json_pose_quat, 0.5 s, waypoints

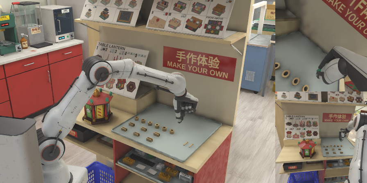R 608 -484 69, -1 1 -100, 94 -34 -1, 1, tips 21 51 176, 23 83 178, 10 64 89, -14 61 80, -31 59 72. Base. Camera -814 -572 831, 90 21 -39, 22 -97 0
{"arm": {"position": [0.608, -0.484, 0.069], "rotation": [0.006, -0.819, -0.573, 0.000], "gripper": 0.001, "thumb": [0.021, 0.051, 0.176], "index": [0.023, 0.083, 0.178], "middle": [0.010, 0.064, 0.089], "ring": [-0.014, 0.061, 0.080], "little": [-0.031, 0.059, 0.072]}, "base": [0.000, 0.000, 0.000]}

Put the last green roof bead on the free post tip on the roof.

{"arm": {"position": [0.605, -0.382, 0.107], "rotation": [0.004, -0.772, -0.636, -0.002], "gripper": 0.000, "thumb": [0.022, 0.063, 0.173], "index": [0.024, 0.071, 0.174], "ring": [-0.014, 0.061, 0.079], "little": [-0.030, 0.059, 0.072]}, "base": [0.000, 0.000, 0.001]}
